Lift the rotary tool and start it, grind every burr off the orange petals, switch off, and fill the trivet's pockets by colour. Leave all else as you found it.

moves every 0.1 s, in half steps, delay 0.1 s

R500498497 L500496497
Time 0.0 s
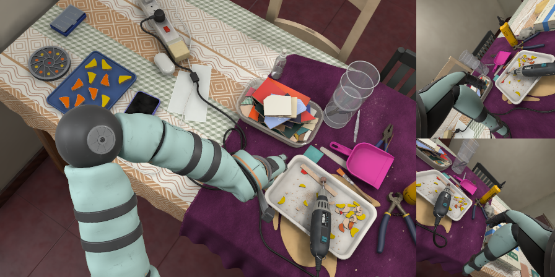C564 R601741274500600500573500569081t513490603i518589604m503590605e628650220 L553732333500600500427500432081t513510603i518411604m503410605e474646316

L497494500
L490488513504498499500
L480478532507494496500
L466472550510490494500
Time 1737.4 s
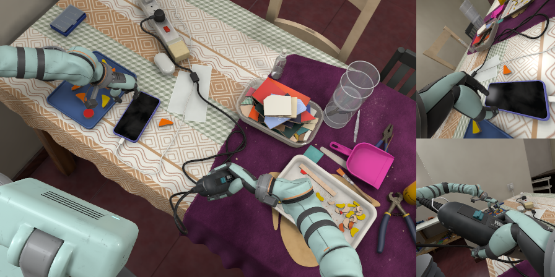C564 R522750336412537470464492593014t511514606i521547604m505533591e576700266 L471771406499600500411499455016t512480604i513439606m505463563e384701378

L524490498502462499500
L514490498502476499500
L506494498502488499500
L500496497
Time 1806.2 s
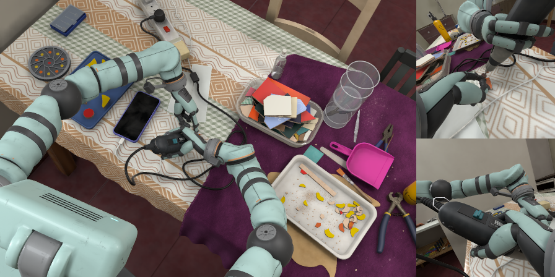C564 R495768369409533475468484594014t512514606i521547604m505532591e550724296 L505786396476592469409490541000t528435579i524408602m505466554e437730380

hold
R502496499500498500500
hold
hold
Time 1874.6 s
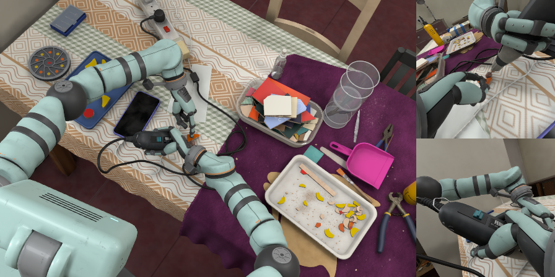C564 R486768372406533498492483598014t512514606i521547604m505532591e555735288 L504786396473592472414490550000t528434579i524408602m505466554e441730379

hold
Li495509502
Li495510502
Li495509502
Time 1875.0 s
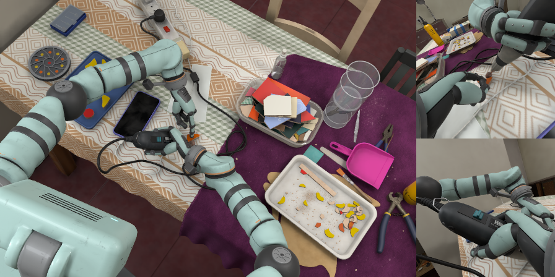C564 R486768372406533498492483598014t512514606i521547604m505532591e555735288 L504786396473592472414490550000t528434579i524408602m505466554e441730379

Li494510503
Li494510503
R500496500500500500500
R500496500500502500500
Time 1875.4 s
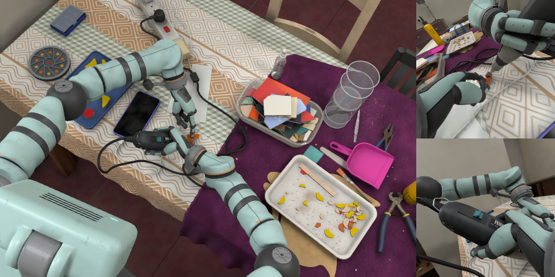C564 R486768372406533498492483598014t512514606i521547604m505532591e555735288 L504786396473592472414490550000t528434579i524408602m505466554e441730379

R498496501
R498494501
R500494500502500499500
hold
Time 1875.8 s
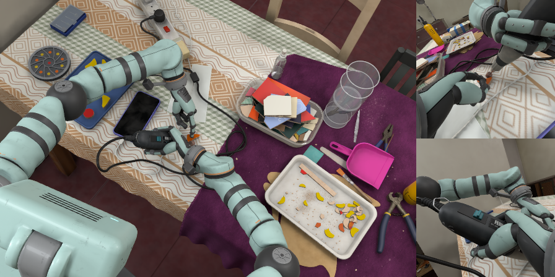C564 R486768373405533499493483598014t513514606i521547604m505532591e556735288 L504786396473592472414490550000t528434579i524407602m505466554e441730379

Li494511503
hold
hold
hold
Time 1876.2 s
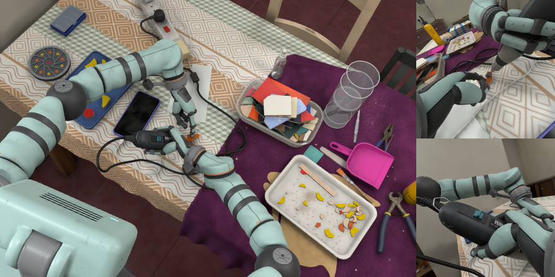C564 R486768373406533499493482598014t512514606i521547604m505532591e556735287 L504786396473592472414490550000t528434579i524408602m505466554e441730379

R501498502
hold
R500496500
hold
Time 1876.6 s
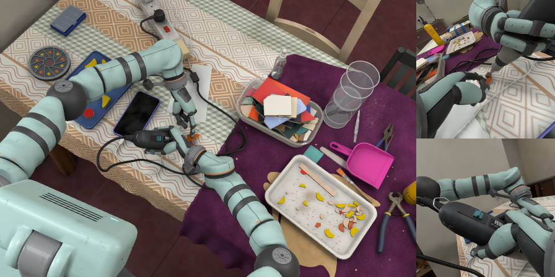C564 R486768373406533500493482598014t512514606i521547604m505532591e555735288 L504786396473592472414490550000t528434579i524408602m505466554e441730379

hold
hold
hold
hold
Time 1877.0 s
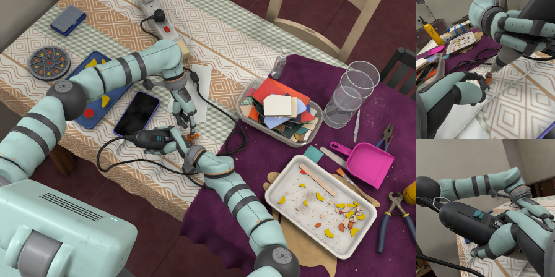C564 R486768373406533499493482598014t512514606i521547604m505532591e555735288 L504786396473592472414490550000t528434579i524408602m505466554e441730379

Li494510504
hold
hold
Li494509503
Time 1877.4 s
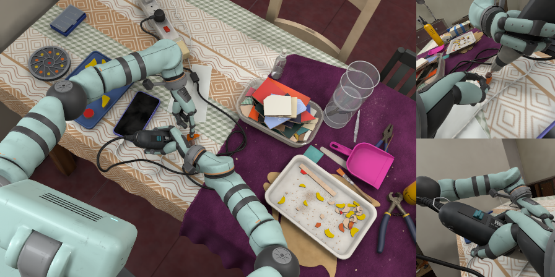C564 R486768373406533499493482598014t512514606i521547604m505532591e555735288 L504786396473592472414490550000t528434579i524408602m505466554e441730379

Li493510503
Li493509503
Li493510503
Li494509502
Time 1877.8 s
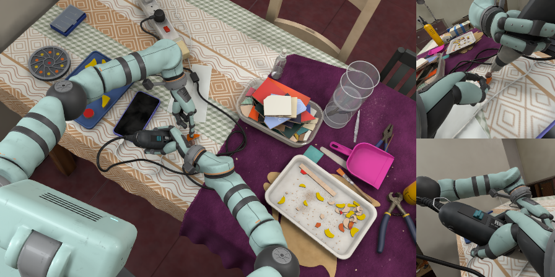C564 R486768373406533499493482598014t512514606i521547604m505532591e555735288 L503786396473592472414490550000t528434579i524408603m505466554e441730379

R501498502 Li494510502
hold
hold
hold
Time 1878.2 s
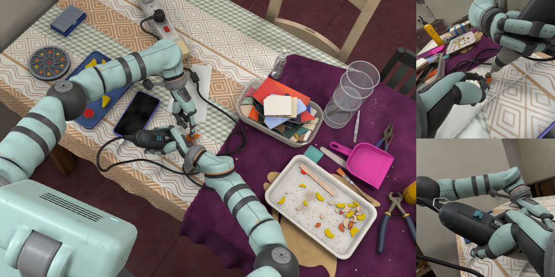C564 R486768373406533499493482598014t512514606i521547604m505532591e555735288 L504786396473592472414490550000t528434579i524408602m505466554e441730379

hold
hold
hold
hold
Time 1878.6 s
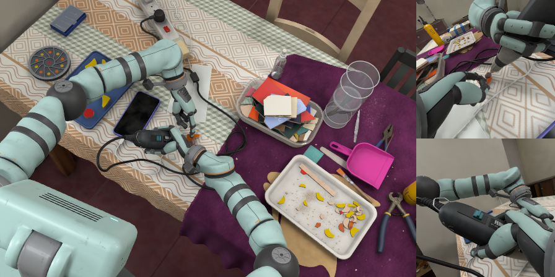C564 R486768373406533500493482598014t512514606i521547604m505532591e555735288 L504786396473592472414490550000t528434579i524408602m505466554e441730379

hold
hold
Li493510502
hold
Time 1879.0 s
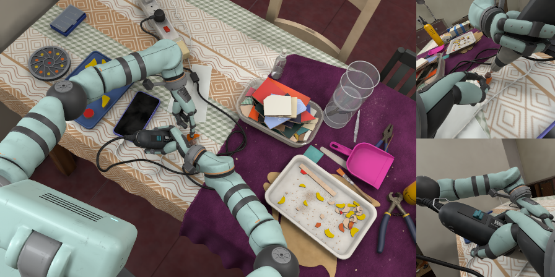C564 R486768373406533500493482598014t512514606i521547604m505532591e555735288 L504786396473592472414490550000t528434579i524408602m505466554e441730379

hold
Li493511503
R500496500500500500500
Li493512503
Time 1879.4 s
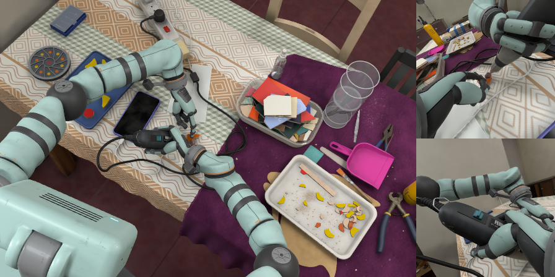C564 R486768373406533500493482598014t512514606i521547604m505532591e555735288 L504786396473592472414490550000t528434579i524408601m505466554e441730379

hold
hold
Li494512504
hold
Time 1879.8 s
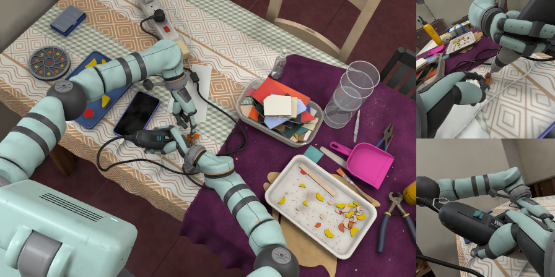C564 R486768373405533500494482598014t512514606i521547604m505532591e555735288 L504786396473592472414490551000t528434579i524408601m505466554e441730379

hold
R501496502 Li494510503
R500496503500502500500
R500496503
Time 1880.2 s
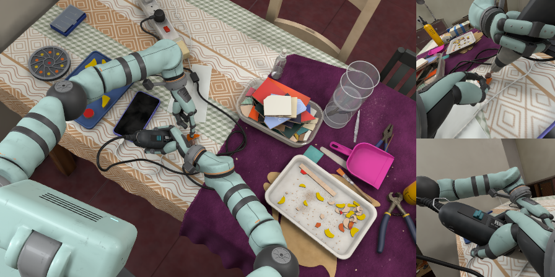C564 R486768374405533500494482598014t512514606i521547604m505532591e555735288 L504786396473592472414490550000t528434579i524408602m505466554e441730379

R500496503500502500500
hold
R498496501502502499500
R500494503502502499500
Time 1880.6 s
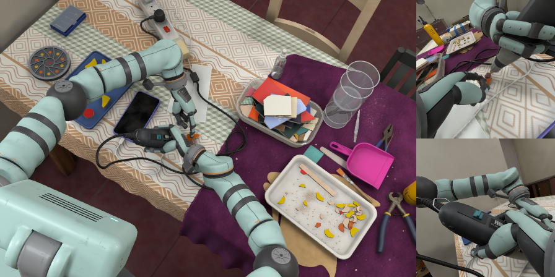C564 R486768374405533502496483598014t512514606i521547604m505532591e555736288 L504786396473592472414490550000t528434579i524408602m505466554e441730379

R501494502500502500500
R500496500
hold
hold
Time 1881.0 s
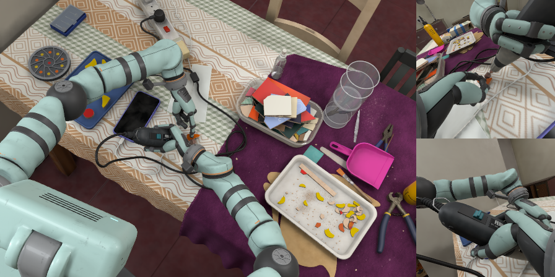C564 R486768375406533504498483598014t512514606i521547604m505532591e555736287 L504786396473592472414490550000t528434579i524408602m505466554e441730379

hold
R501496502
hold
hold
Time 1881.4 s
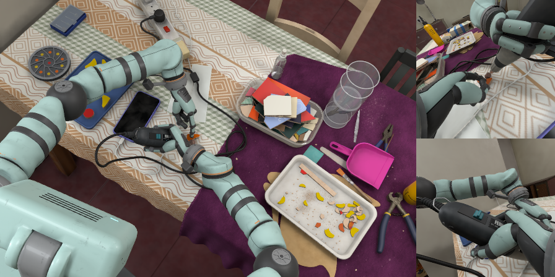C564 R486768375405532504498483598014t512514606i521547604m505532591e555736287 L504786396473592472414490550000t528434579i524408602m505466554e441730379

hold
hold
hold
hold
